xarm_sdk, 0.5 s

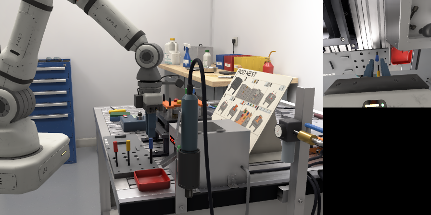R 505 -38 914, 0 0 -100, 34 -94 0, 19. Camera 627 -976 1190, -9 97 -21, 100 9 -1
arm.set_servo_cartesian([504.7, -37.8, 914.1, -179.8, -0.2, 19.6])
arm.set_gripper_position(145)

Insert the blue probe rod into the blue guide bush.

arm.set_servo_cartesian([505.3, -37.5, 897.7, -179.9, -0.2, 19.6])
